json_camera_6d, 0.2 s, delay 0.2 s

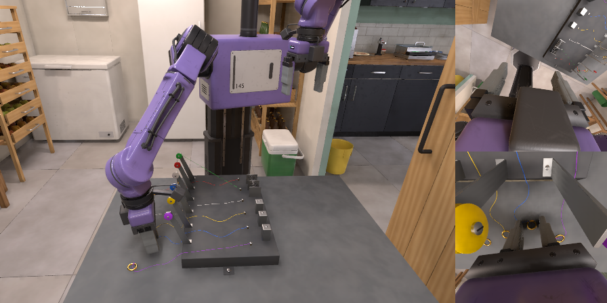R -182 217 695, 9 87 48, 24 45 -86, 34. L 205 -173 789, -2 89 45, -93 14 -33, 94. Base. Camera 1376, 2 -89 -45
{"right": {"position": [-0.182, 0.217, 0.695], "rotation": [0.966, -0.197, 0.169, 0.242, 0.446, -0.862], "gripper": 0.034}, "left": {"position": [0.205, -0.173, 0.789], "rotation": [0.362, 0.426, -0.829, -0.932, 0.143, -0.333], "gripper": 0.094}, "base": [0.000, 0.000, 0.000]}

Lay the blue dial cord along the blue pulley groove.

{"right": {"position": [-0.182, 0.222, 0.698], "rotation": [0.966, -0.196, 0.171, 0.242, 0.443, -0.863], "gripper": 0.016}, "left": {"position": [0.205, -0.173, 0.789], "rotation": [0.362, 0.426, -0.829, -0.932, 0.143, -0.333], "gripper": 0.094}, "base": [0.000, 0.000, 0.000]}
